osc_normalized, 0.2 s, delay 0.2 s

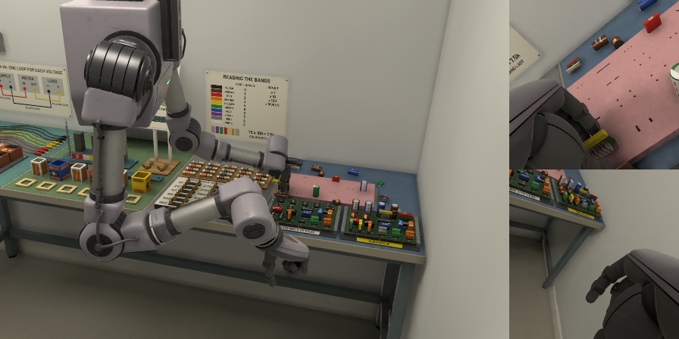R 369 -215 156, 1 0 -100, 82 58 1, 27, tips 15 18 124, 23 75 126, 5 43 74, -11 40 66, -27 37 59. L 421 502 20, 0 0 -100, -24 -97 0, 16, tips 15 -32 125, 22 -62 126, 5 -63 125, -11 -40 66, -27 -38 59. Base. Camera 277 -1120 844, 2 91 -42, 100 -1 3

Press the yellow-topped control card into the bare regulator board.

[0.000, 0.000, 0.000, 0.000, 0.000, 0.000, 0.45, 0.000, 0.000, 0.000, 0.000, 0.000, 0.000, 0.000, 0.000, 0.000, 0.000, 0.000, 0.000, 0.000, 0.000, 0.000, 0.000, 0.000, 0.000, 0.000, 0.000, 0.000, 1.00, 0.000, -0.008, 0.000, 0.001, 0.006, -0.001, 0.000, 0.018, 0.000, 0.000, 0.000, 0.000, 0.000, 0.000, 0.000, 0.000, 0.000, 0.000]
